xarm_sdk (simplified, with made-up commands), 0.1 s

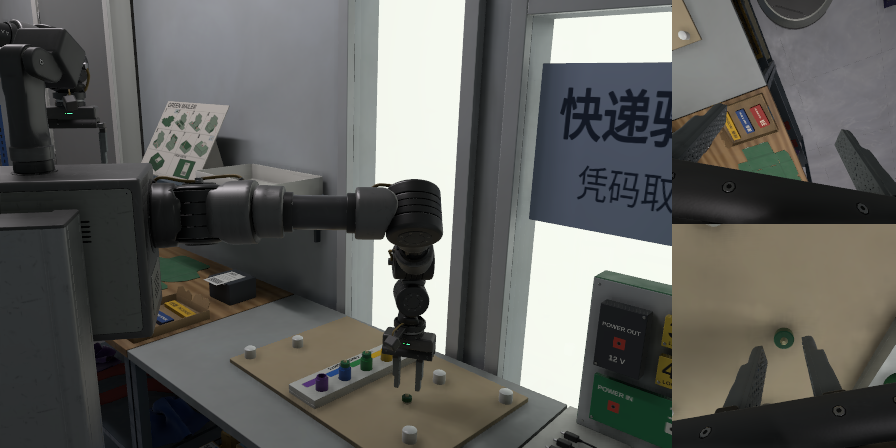R 154 -690 62, 0 0 -100, 50 86 0, 37. L 456 28 540, 0 0 -100, 0 100 0, 110. Base. Camera -973 -303 737, 95 -19 -25, -19 -98 0
right.set_servo_cartesian([154.3, -690.0, 62.3, -179.9, -0.2, 149.7])
right.set_gripper_position(283)
left.set_servo_cartesian([456.0, 28.1, 540.5, 180.0, 0.0, -180.0])
left.set_gripper_position(850)
base.move(0.0, 0.0, 0.0)

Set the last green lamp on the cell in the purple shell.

right.set_servo_cartesian([154.3, -690.3, 56.0, -179.9, -0.2, 149.7])
left.set_servo_cartesian([456.1, 27.6, 540.4, 180.0, 0.0, -180.0])
base.move(0.1, 0.0, 0.0)
